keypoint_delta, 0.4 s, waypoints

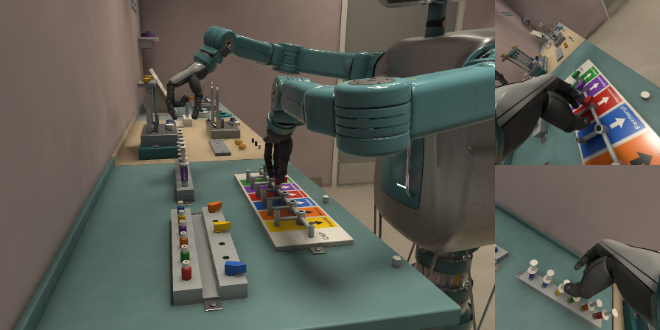R -163 142 1016, 5 97 -24, -98 0 -20, 21, tips 15 22 124, 15 72 125, 6 44 74. L 70 262 880, 0 100 1, 28 1 -96, 29, tips 15 -25 125, 24 -70 126, 6 -68 125. Base. Camera 335, 0 26 96, 100 0 0

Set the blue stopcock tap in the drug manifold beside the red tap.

R501500500504500501495500500t500500500i500500500m500500500 L491477469500500501502501492t500500500i500501499m500500500 B500499500
